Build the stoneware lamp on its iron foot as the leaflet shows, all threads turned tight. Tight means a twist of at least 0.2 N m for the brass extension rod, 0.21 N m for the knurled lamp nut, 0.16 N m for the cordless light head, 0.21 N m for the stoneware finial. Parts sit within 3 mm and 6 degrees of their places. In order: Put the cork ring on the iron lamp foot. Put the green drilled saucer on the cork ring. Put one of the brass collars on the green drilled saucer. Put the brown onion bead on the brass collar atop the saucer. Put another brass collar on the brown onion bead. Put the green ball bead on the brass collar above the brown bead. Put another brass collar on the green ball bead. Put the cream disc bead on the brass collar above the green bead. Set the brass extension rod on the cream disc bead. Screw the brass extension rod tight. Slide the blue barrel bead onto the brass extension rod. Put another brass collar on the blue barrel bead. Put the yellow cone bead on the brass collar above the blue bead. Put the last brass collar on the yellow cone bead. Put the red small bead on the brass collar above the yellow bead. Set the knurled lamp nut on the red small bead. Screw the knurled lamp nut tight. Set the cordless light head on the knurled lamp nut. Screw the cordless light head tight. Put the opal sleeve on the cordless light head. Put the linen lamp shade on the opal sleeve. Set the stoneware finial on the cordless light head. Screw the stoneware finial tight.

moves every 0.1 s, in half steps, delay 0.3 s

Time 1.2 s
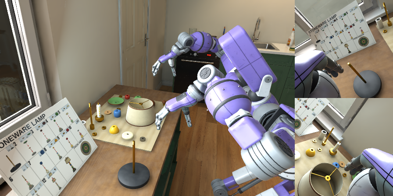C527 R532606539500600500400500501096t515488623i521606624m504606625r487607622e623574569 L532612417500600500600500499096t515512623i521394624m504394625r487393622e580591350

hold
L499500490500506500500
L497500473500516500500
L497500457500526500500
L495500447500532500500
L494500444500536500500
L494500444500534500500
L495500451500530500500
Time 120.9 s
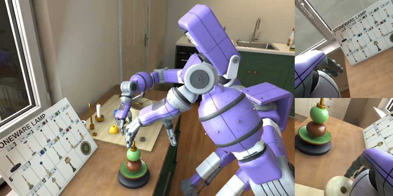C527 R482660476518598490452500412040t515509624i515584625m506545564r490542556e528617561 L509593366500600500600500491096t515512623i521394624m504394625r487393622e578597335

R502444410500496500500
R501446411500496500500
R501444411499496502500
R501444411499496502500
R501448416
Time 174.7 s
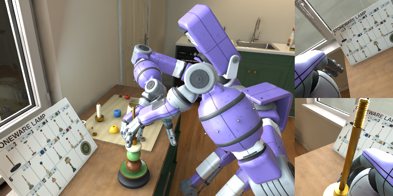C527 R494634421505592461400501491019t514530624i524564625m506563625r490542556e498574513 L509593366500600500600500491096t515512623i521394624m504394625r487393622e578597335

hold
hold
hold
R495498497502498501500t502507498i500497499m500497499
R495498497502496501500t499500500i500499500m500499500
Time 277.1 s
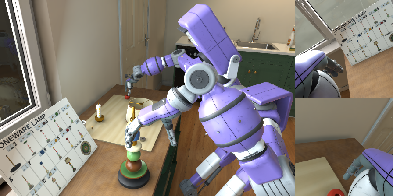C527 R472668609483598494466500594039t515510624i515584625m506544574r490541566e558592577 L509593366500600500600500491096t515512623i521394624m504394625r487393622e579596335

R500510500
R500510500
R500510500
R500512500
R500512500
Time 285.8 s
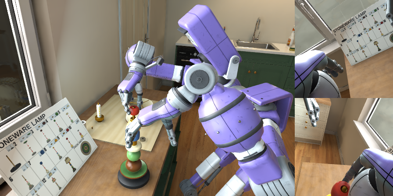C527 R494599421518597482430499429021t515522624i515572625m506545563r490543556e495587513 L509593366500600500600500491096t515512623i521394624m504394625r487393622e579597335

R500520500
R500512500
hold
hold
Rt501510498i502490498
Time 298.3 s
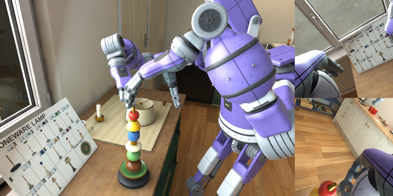C527 R488594419501600501542500409016t516525607i517567608m507544564r490542557e504580498 L509563366500600500600500491096t515512623i521394624m504394625r487393622e579569342

hold
R517502510
R534504517
R532508516501500498500
R520510509e502508517
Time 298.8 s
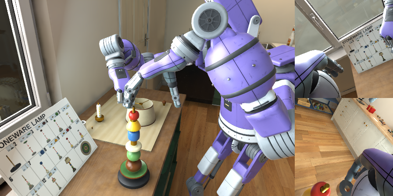C527 R487594417500600500540500409016t516525607i517567608m507544564r490542557e504579495 L509563366499600500600501491096t515512623i521394624m504394625r487393622e579569342

R510514503
R502516501
R500518500
R500518500
R500518500
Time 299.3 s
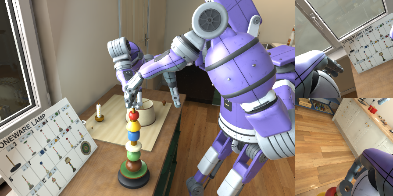C527 R494597420501600501540501409016t516525607i517567608m507544564r490542557e505582500 L509563366499600500600501491096t515512623i521394624m504394625r487393622e579569342

R500518500
hold
hold
hold
R499502502500544500500
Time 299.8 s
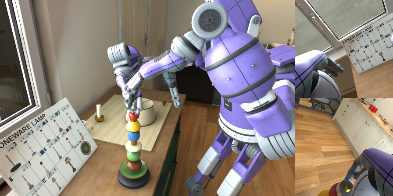C527 R494602420501600501540501409016t516525607i517567607m507544564r490542557e506585501 L509563366500600500600501491096t515512623i521394624m504394625r487393622e579569342

R499502502500588500500
R499502502500604500500
R499502502498606499500
R499502502498608499500
R499502502500608500500
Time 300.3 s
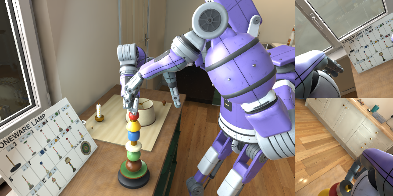C527 R494602420501600501500501400016t516525607i517568607m507544564r490542557e506587506 L509563366499600500600501491096t515512623i521394624m504394625r487393622e579569342

R500502500500604500500
R502502501500606500500e492472441
R502502501501604498500e485436441
R503502499503606499500t501503499e485410437
R503502499503604499500e490378435
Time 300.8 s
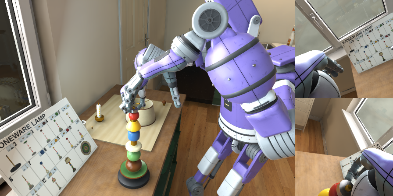C527 R494602420502600498416500446016t516525607i518568607m507544564r490542557e506588503 L509563366500600500600500491096t515512623i521394624m504394625r487393622e579569342

R503502499502606501500e502358430
R502500501502606501500e519374426
R500500500501600498500e528410429
R500498500500564500500e521452454
hold
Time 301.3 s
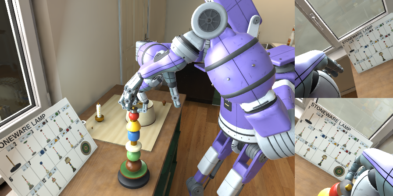C527 R494602420499600498409500541016t516525606i518568607m507544564r490542557e504561487 L509563366500600500600500491096t515512623i521394624m504394625r487393622e579569342

hold
hold
Rt500502500i500496499
Rt500501500i500499500e503492499
Rt500499500i500501500
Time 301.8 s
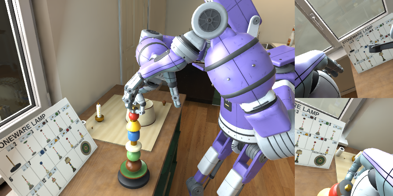C527 R494602420499600498431500572016t517525607i517567607m507544564r490542557e508549477 L509563366499600500600501491096t515512623i521394624m504394625r487393622e578570342

hold
Rt500498500i500502500
Rt500497500i500503500
Rt499496500i499503500
Rt500498500i500503500m500499503r500499503
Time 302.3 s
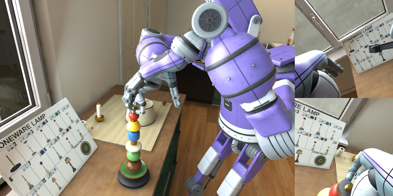C527 R494602420499600498431500572017t517524607i517569608m507544564r490542557e508548477 L509563366500600500600500491096t515512623i521394624m504394625r487393622e579569342

Ri500502500m500500506r500499505
Rm500500506r500499506
Rm500500506r500499505
Re503488499
R500496500m500500503e505478498
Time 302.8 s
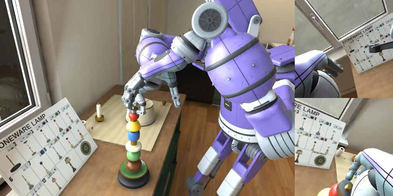C527 R494602420499600498431500572023t516521607i517573608m507544569r490541561e508548477 L509563366499600500600501491096t515512623i521394624m504394625r487393622e579569342

R500468500r500500501e512454500
R500442500e519434504
R500434500e525428500
R502442501e527436497
R500466500e518462496
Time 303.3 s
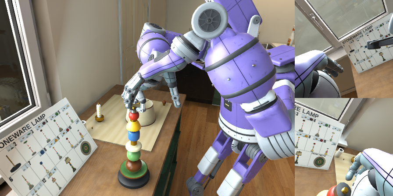C527 R493598420499600498431500572023t517521607i517573608m506543574r490540566e510542477 L509563366500600500600500491096t515512623i521394624m504394625r487393622e579569342

R500488500
hold
hold
R500500500
Rt500498503i499503505m499500504
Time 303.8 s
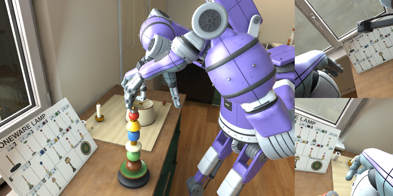C527 R494588421499600499431500572023t517521607i517573608m506543574r490540566e515530477 L509563366500600500600500491096t515512623i521394624m504394625r487393622e579569342

Rt501490512i500513514m499505522
Rt500479516i503525516m498528543
Rt499472512i506525510m499552543
Rt499478504i506516502m500550526
Rt498489499i504507499m503535507
Rt499496499m502517500
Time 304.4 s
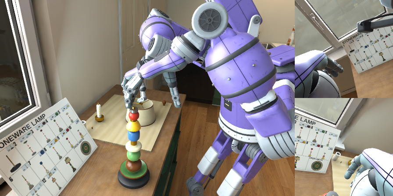C527 R494588421499600498431500572044t517510619i517589623m505550600r490540566e515530477 L509563366499600500600501491096t515512623i521394624m504394625r487393622e579569342

hold
hold
R499500497t500503501i500497501m500497500
R497500496500496500500t500509501i500491501m500490500e505490498
R499500497500492500500t500511501i500489501m500488500e507482499
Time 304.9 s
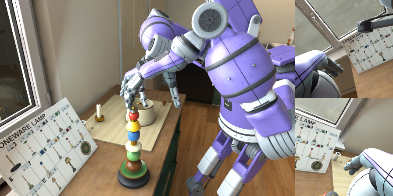C527 R494588421499600498431500572096t515488623i523606624m506606625r490540566e515530477 L509563366499600500600501491096t515512623i521394624m504394625r487393622e579569342

R500498500500482500500t500512500i501488500m500488500e506482510
R499500502500446500500t500512500i501489500m500488500
R499500502500408500500t500513500i500489500m500488500
R502500501500392500500t500515500i500489500m500488500
R502500501500390500500t500513500i500489500m500488500
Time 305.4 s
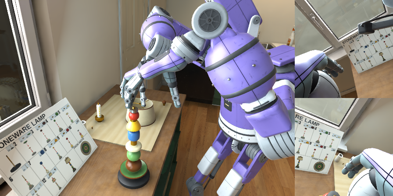C527 R493588420499600498426500567079t515500624i523593626m506594625r490540566e516527477 L509563366499600500600501491096t515512623i521394624m504394625r487393622e579569342

R500500500500390500500t500510500i500489500m500489500
R500500500500388500500t500501500i500498500m500498500e483534600
R500500500500392500500i500498500m500499500
R499500502498396499500t500499500i500499500m500499500
R499500502498400499500t500504499i500496499m500496499r500500499e492544555
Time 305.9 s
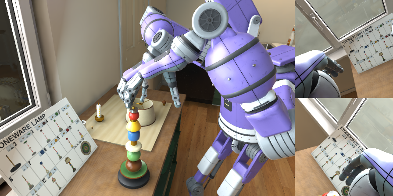C527 R494588420500600499403500477041t515519624i524575626m506574625r490540566e510529501 L509563366499600500600501491096t515512623i521394624m504394625r487393622e579569342

R497500501498404499500t500501500i500498500m500498500r500500501
R498500499498410499500t500501500i500499500r500500501
R498500499498410499500t500505500i500497500m500498500r500500499e487542490
R497500501500410500500t500501500i500499500m500499500r500500499
R500500500500402500500t500505499i500497499m500498499r500500499
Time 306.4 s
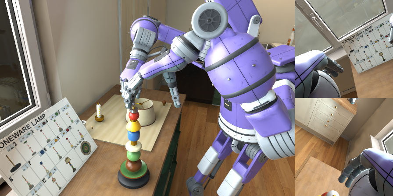C527 R494588420500600500464500407036t515521624i524572625m506571625r490540566e507540518 L509563366499600500600501491096t515512623i521394624m504394625r487393622e579569342

R500502500500394500500t500499500i500501500m500501500r500500501
R498502499500392500500e493522405
R500502500500388500500
R500500500502388501500
R500504500502398501500
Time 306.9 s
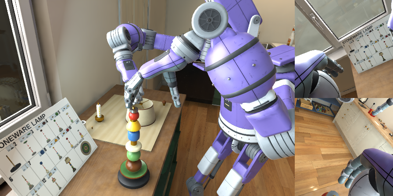C527 R494588421500600500552500414031t515524624i524569625m506570625r490540565e503552507 L509563366499600500600501491096t515512623i521394624m504394625r487393622e579569342

R503522499502436501500e517498429
R502540501503478502500
R498546503
R499542502
R500524500
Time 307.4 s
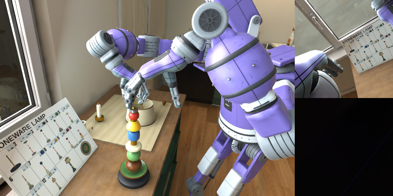C527 R494590420501600498599499488034t515522624i524571625m506571625r490540566e506554480 L509563366499600500600501491096t515512623i521394624m504394625r487393622e579569342

hold
hold
hold
Rt500502500i500498500m500498500
R498500499500502500500t500504500i500495500m500495500
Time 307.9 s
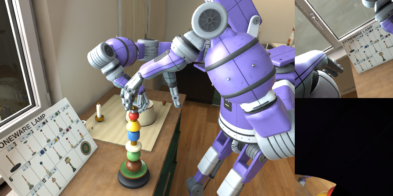C527 R494598421500600500599500489034t515522624i524571625m506571625r490540566e506558481 L509563366499600500600501491096t515512623i521394624m504394625r487393622e578569342

R498500499500504500500t500504500
R500500500500506500500t500504500i500495500m500495500
R500500500500510500500t500499500i500499500m500499500
R500500500500520500500t500505499i499498499m500497499r500500499
R500500500500554500500t501511498i499496499m500495498r500500497
R500500500500590500500t502514496i499494498m500493497e484502603
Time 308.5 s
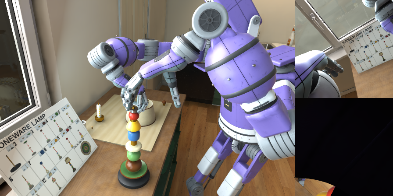C527 R494598421500600500599500486027t515525624i524567625m506568626r490540566e505558481 L509563366499600500600501491096t515512623i521394624m504394625r487393622e579570342

R499500502500608500500t502512497m500495498r500500497
R500500500498610499500t502512497i499493498m499494498r500500497e500488612
R500500500498608499500
R500500500498604499500r500500497e514452578
R500500500497596501500
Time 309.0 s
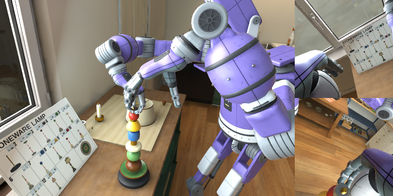C527 R493598420499600501573501432025t515527624i524567625m507567625r490540563e502558500 L509563366499600500600501491096t515512623i521394624m504394625r487393622e579570342

R501500498497588501500r500501497
R501500498498584499500
R501500498498584499500e516436493
R501500498500582500500t501512497r500501498
R501500498500592500500e510450453
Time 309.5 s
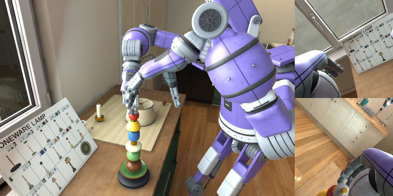C527 R494598420500600500489500401024t515527624i524566625m506566625r490541559e505547518 L509563366499600500600501491096t515512623i521394624m504394625r487393622e579569342

R498500499500602500500
R498500499500608500500e508466415
R498500499500612500500
R498500499502612501500e515484394
R498500499503610499500
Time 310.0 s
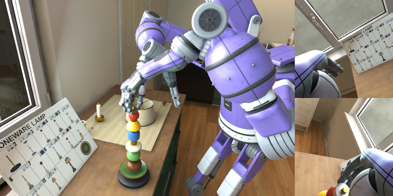C527 R494598420500600500418500443024t515527624i524566625m506566625r490542556e508533509 L509563366499600500600501491096t515512623i521394624m504394625r487393622e579569342

R498500499503612499500e521504400
R498500499501612498500
R500500500502580501500
R500500500503538499500t504514497i499496499m501496498r500501500
hold
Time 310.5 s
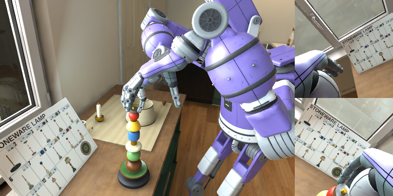C527 R493598420500600499410501543025t514526624i524565625m506566625r490542556e513530482 L509563366499600500600500491096t515512623i521394624m504394625r487393622e578569342

hold
Rt504513497i499495499
R500500500500498500500t502506499i500498500m500498500
R500500500500496500500t499500500i500499500m499500500
R498500499499492497500t500499500i500501500m500501500
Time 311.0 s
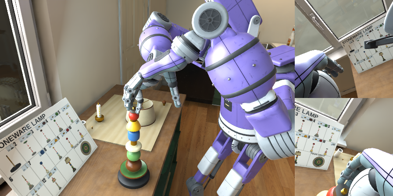C527 R493598420500600500431500572025t514526624i524565625m506566625r490543556e514532474 L509563366499600500600501491096t515512623i521394624m504394625r487393622e579569342

R500500500499482497500t500499500i500502500m500502500
R500502500501446498500t500498500i500503500m500503500
R500500500500410500500e488478567
R502500501500392500500t500498500
R503500502500388500500
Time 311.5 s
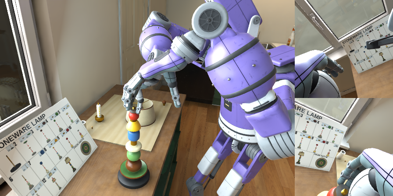C527 R493598420500600499426500567028t514524624i524567625m506568625r490543556e514532476 L509563366499600500600501491096t515512623i521394624m504394625r487393622e579569342

R502500501501388498500t501500500i500501500r500499501e482510607
R502500501501390498500i500502500m500501500r500499505
R502500501498390499500r500497506e490530595
R502502501498390499500r500498507e496526585
R499500502498402499500t501500500i500501500r500499505
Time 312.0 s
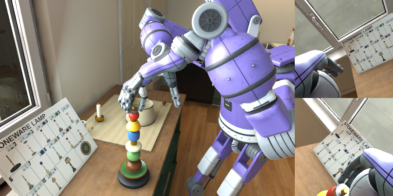C527 R493598420500600500403500477033t514522624i524569625m506570625r490543556e509530499 L509563366499600500600501491096t515512623i521394624m504394625r487393622e579570342

R497502501498414499500
R497500501498422499500r500500502e492534518
R497500501499424497500
R498498499499426497500
R500502500500420500500e484552475
